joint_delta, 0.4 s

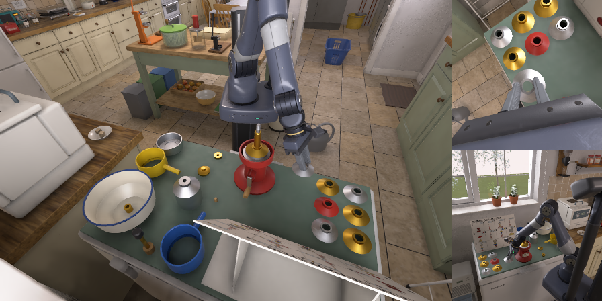R joints -23 40 100 40 24 109, 480 242 106, 22 37 -90, 86 -51 0, 29. Torso joints 580. Base. Camera 991 58 645, -71 -12 -69, -12 99 -5

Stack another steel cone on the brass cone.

R545377495383621605471
